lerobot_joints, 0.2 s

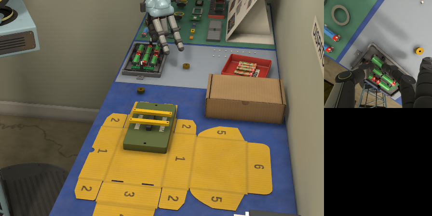R joints -13 37 -11 119 16 25 74, 622 34 890, 0 0 -100, 9 -100 0, 18, tips 0 -22 175, 30 119 162, 0 20 178, -30 121 160. Torso joints 552. Base. Camera 18 -1348 1610, 34 75 -57, 91 -41 0
{"j1.pos": -12.5, "j2.pos": 37.0, "j3.pos": -11.0, "j4.pos": 119.0, "j5.pos": 15.7, "j6.pos": 25.1, "j7.pos": 74.4, "grip.pos": 12, "thumb_x.pos": 0.0, "thumb_y.pos": -21.5, "thumb_z.pos": 175.3, "index_x.pos": 30.3, "index_y.pos": 119.2, "index_z.pos": 161.9, "middle_x.pos": 0.0, "middle_y.pos": 19.8, "middle_z.pos": 178.0, "ring_x.pos": -30.3, "ring_y.pos": 121.3, "ring_z.pos": 160.1, "t1.pos": 552.2, "forward.pos": 0.0, "left.pos": 0.0, "turn_left.pos": 0.0}

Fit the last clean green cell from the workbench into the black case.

{"j1.pos": -16.1, "j2.pos": 37.3, "j3.pos": -15.8, "j4.pos": 119.6, "j5.pos": 22.2, "j6.pos": 25.6, "j7.pos": 92.1, "grip.pos": 12, "thumb_x.pos": 0.0, "thumb_y.pos": -21.9, "thumb_z.pos": 175.4, "index_x.pos": 30.3, "index_y.pos": 123.6, "index_z.pos": 157.8, "middle_x.pos": 0.0, "middle_y.pos": 20.0, "middle_z.pos": 177.9, "ring_x.pos": -30.3, "ring_y.pos": 124.6, "ring_z.pos": 156.7, "t1.pos": 552.0, "forward.pos": 0.0, "left.pos": 0.0, "turn_left.pos": 0.0}
